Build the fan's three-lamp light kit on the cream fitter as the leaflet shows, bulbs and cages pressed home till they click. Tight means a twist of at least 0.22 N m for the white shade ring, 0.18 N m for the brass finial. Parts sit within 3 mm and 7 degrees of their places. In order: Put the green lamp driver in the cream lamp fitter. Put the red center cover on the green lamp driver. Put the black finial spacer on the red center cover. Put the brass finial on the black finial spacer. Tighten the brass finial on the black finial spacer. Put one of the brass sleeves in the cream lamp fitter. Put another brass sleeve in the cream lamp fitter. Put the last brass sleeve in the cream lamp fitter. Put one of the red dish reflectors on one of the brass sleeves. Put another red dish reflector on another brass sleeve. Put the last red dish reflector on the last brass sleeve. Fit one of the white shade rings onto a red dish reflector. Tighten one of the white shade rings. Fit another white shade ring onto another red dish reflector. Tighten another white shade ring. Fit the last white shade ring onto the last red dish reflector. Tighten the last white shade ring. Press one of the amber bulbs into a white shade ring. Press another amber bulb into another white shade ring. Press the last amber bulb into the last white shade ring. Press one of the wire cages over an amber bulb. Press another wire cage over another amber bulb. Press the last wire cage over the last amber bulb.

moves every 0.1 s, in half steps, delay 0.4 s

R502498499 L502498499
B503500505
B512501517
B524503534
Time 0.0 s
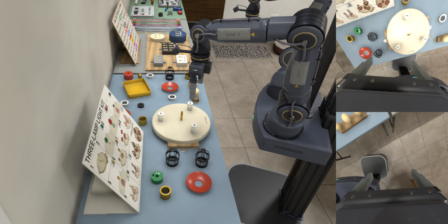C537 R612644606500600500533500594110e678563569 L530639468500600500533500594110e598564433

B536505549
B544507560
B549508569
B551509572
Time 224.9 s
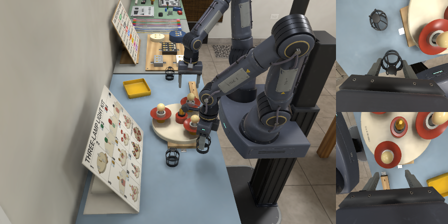C537 R529675533500600499400500503073e576561562 L539682443499600500537500593057e585564420

R473512603501538502500 L488462586
R474512607503538501500 L488480576500498500500
R473514606503538501500 L490504560500498500500
R473512606501538502500 L494520541
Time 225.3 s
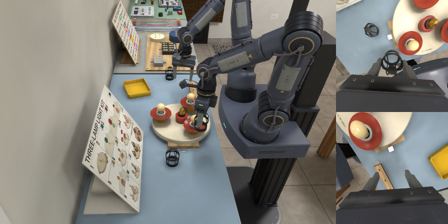C537 R522678555501600499405501531073e575562565 L537666459499600500536501593057e589563422

R474512605500538500500 L499524520501498502500
R475512602500538500500 L503518505
R474514600501538502500
R477516588501538502500e449530513
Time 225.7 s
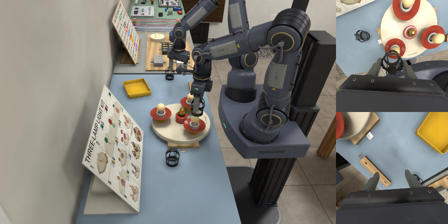C537 R517680577500600500417500556073e569564568 L534662474500600499535501594057e581563427

R482516573501538502500
R486516551503538501500
R493516532502538499500
R497512517500530500500
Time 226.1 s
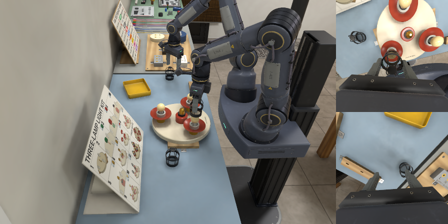C537 R511683599500600499435501576073e559570572 L534666477499600500534500594057e578563429

L502500499
R502500499501504502500
hold
hold
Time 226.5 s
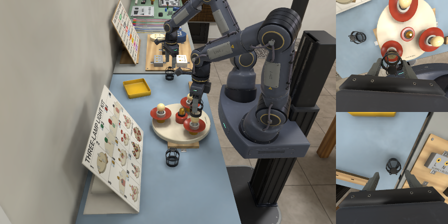C537 R508687611501600500459500591073e551575573 L534666477499600500534500594057e578563429

hold
L502502499
L502506499
L502514499
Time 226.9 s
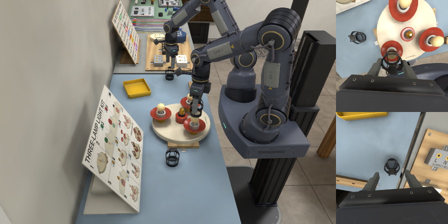C537 R507688612500600500465500594073e550576574 L534666477499600500534500594057e577563429

L502522499
L502534499
L502540499
L503540498
L503534498
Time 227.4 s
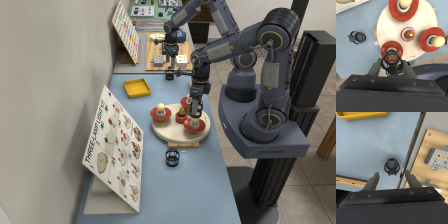C537 R507688612500600500465500594073e550576574 L534668477499600500534500594057e576564429

L502530499
L502528499
L502526499
L502524499
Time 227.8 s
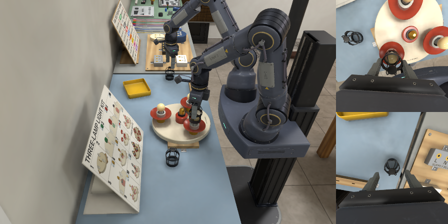C537 R507688612500600500465500594073e550576574 L534675477500600500534500594057e571565432

L503522498
L502518499
L502518499
L502520499
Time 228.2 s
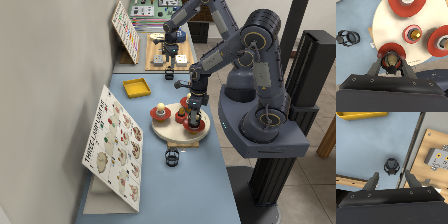C537 R507688612500600500465500594073e550576574 L534682477499600500534500594057e567566434

R500498500
hold
hold
hold
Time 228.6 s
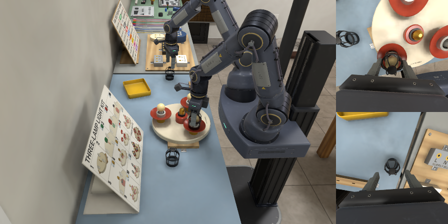C537 R508688612500600500465500594073e550576574 L534684477499600500534500594057e565567435

R502518499 L502510499
R502540499 L502502499
R502558499 L502498499
R500560500 L502494499
R503546501
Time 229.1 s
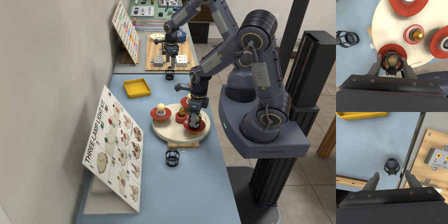C537 R508688612500600500465500594073e550576574 L534684477499600500534500594057e565567435

R503522501
R503506498
hold
hold
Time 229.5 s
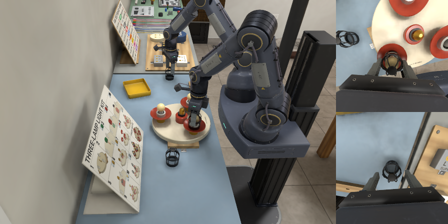C537 R507698612500600500465500594073e544581576 L534684477499600500534500594057e565567435

hold
L502496499
L502500499
hold
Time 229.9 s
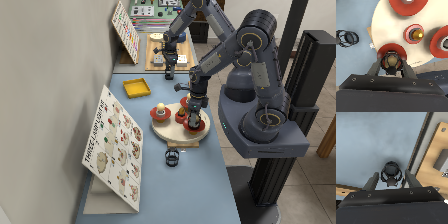C537 R508702612500600500465500594073e543583577 L534684477499600500534500594057e565567435

hold
hold
hold
R502498499500500500471 L502500499500500500517
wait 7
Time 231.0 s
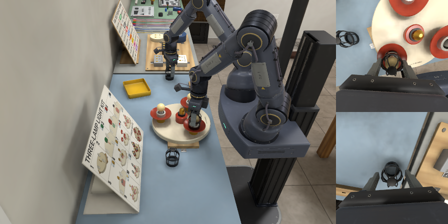C537 R508702612500600500465500594073e543583577 L534684477499600500534500594064e565567435

R502486499 L502486499
R502462499 L503464501
R507444478 L502436496
R517438443 L499412491
R526444414 L485414471500502500500
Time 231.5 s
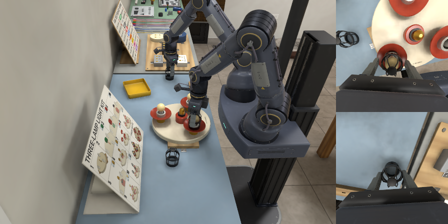C537 R508702612500600500465500594057e543583577 L534685477499600500534500594074e565567435

R527452402e552452448 L465440441502508499500
R529458396e553458450 L448472419501512497500
R530460395 L442500407499514498500
R530462398 L444522410498514501500
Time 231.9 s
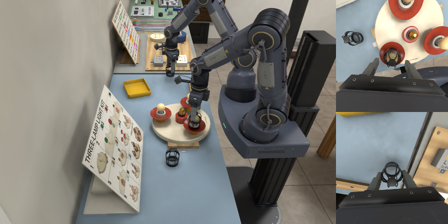C537 R509693607500600500465500594057e549576573 L533673477499600500534500594074e574564430

R530460398 L445534412498514501500
R530460398 L449548418500514500500
R531460397 L453562428498514501500
R531462397 L466568446499512503500
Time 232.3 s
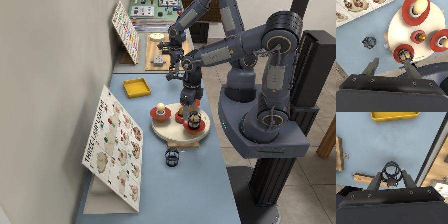C537 R514684586500600500465499594057e561566563 L524665462500600500541499591074e578564424

R530462395e549488493 L479566466499514503500e450528483
R530462398e539492493 L492554484498514501500
R531462397e533494495 L498540494500514500500
R531464399e525496490 L500522500500510500500
